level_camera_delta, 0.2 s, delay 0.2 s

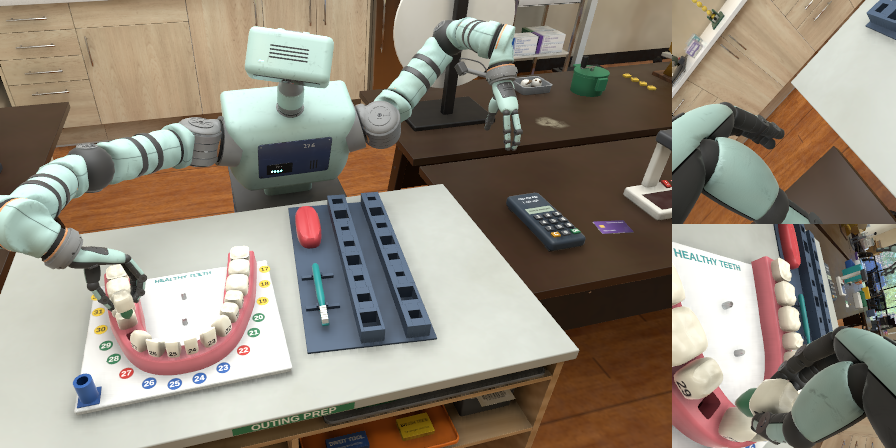R -352 606 633, 21 94 -26, 79 0 62, 24, tips 13 20 104, 17 57 105, 3 57 105. L 361 512 1055, 0 100 0, -26 0 97, 81, tips 13 10 103, 18 -89 104, 3 -90 105. Base. Camera 733, 0 58 81, 100 0 0

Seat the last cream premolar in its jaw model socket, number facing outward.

R502529498499500499485t501515496i500490497m500495498 L500500500500500500500 B500500500
